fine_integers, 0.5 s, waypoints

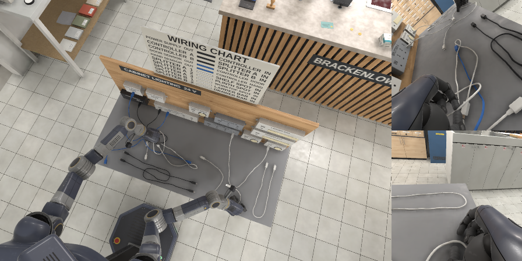R 462 -537 0, 44 -24 -87, -48 -88 0, 11, tips 17 29 107, 17 66 108, 6 43 73, -10 40 65, -21 39 59. L 618 35 40, 0 0 -100, -8 100 0, 0, tips 18 -37 107, 20 -51 108, 6 -45 63, -10 -43 56, -22 -42 51. Base. Camera 341 -312 1402, 30 10 -95, 33 -95 0
46244,-53713,-45,28309,-7168,7568,1072,1746,2881,10661,1743,6563,10795,603,4344,7319,-962,4024,6484,-2120,3899,5888,61770,3512,3966,-1323,31351,53,0,1805,-3714,10657,2029,-5109,10804,636,-4504,6269,-991,-4291,5582,-2179,-4205,5085,0,0,0

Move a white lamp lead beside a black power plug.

46455,-53719,94,28201,-7347,7592,1062,1738,2927,10610,1743,6463,10795,603,4344,7419,-966,4068,6576,-2092,3895,5909,61779,3572,4057,-1347,31410,36,49,1807,-4305,10399,2057,-4540,10473,639,-4427,6331,-1029,-4251,5579,-2114,-4121,5136,-1,-5,0
